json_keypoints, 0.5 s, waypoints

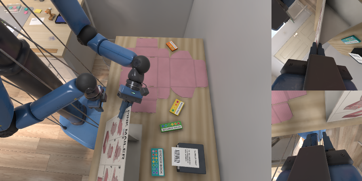R 224 -149 853, 0 0 -100, -8 -100 0, 40. L 345 -235 942, -37 -79 -49, 86 -9 -51, 7. Base. Camera 430 -447 1591, -4 45 -89, 100 -1 -5
{"right": {"points": [224.4, -148.7, 973.1, 226.8, -118.9, 853.0, 222.1, -178.8, 853.1]}, "left": {"points": [389.1, -140.2, 1000.3, 356.2, -236.3, 935.0, 332.9, -233.9, 948.8]}, "base": [0.0, 0.0, 0.000]}

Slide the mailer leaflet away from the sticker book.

{"right": {"points": [224.5, -149.1, 973.0, 226.8, -119.2, 853.0, 222.2, -179.1, 853.0]}, "left": {"points": [381.1, -235.5, 1000.0, 344.4, -331.0, 936.3, 327.4, -329.2, 946.7]}, "base": [0.0, -0.1, 0.000]}
